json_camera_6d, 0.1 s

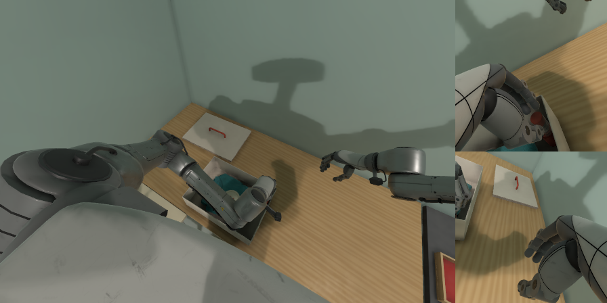R 411 89 689, -8 63 78, -53 -69 50, 37, tips 14 24 134, 25 78 135, 6 78 135, -11 78 132. L 173 181 729, 20 51 83, -44 81 -39, 26, tips 15 -28 134, 25 -70 136, 6 -71 135, -11 -65 131. Base. Head 28 54. Camera 812, 0 -58 -81
{"right": {"position": [0.411, 0.089, 0.689], "rotation": [-0.846, 0.366, -0.388, -0.526, -0.689, 0.498], "gripper": 0.037, "thumb": [0.014, 0.024, 0.134], "index": [0.025, 0.078, 0.135], "middle": [0.006, 0.078, 0.135], "ring": [-0.011, 0.078, 0.132]}, "left": {"position": [0.173, 0.181, 0.729], "rotation": [0.875, 0.291, -0.387, -0.442, 0.807, -0.391], "gripper": 0.026, "thumb": [0.015, -0.028, 0.134], "index": [0.025, -0.070, 0.136], "middle": [0.006, -0.071, 0.135], "ring": [-0.011, -0.065, 0.131]}, "base": [0.000, 0.000, 0.000], "head": [0.489, 0.943]}

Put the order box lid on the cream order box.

{"right": {"position": [0.411, 0.089, 0.689], "rotation": [-0.846, 0.366, -0.388, -0.527, -0.689, 0.498], "gripper": 0.038, "thumb": [0.014, 0.024, 0.134], "index": [0.024, 0.078, 0.136], "middle": [0.007, 0.078, 0.135], "ring": [-0.011, 0.078, 0.132]}, "left": {"position": [0.173, 0.172, 0.717], "rotation": [0.875, 0.292, -0.386, -0.442, 0.807, -0.392], "gripper": 0.027, "thumb": [0.015, -0.029, 0.134], "index": [0.025, -0.072, 0.136], "middle": [0.006, -0.072, 0.135], "ring": [-0.011, -0.072, 0.131]}, "base": [0.000, 0.000, -0.001], "head": [0.488, 0.943]}
